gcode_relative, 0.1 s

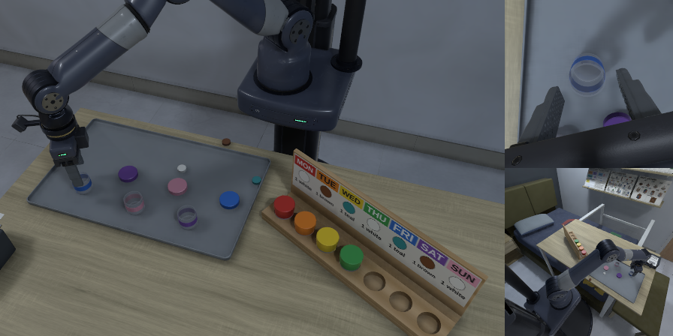R 563 -329 65, 1 0 -100, -84 -54 -1, 58. Base. Camera 1118 302 871, -63 -24 -74, -34 94 -1

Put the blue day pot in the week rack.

G91 G1 X0.8 Y-0.2 Z-7.6
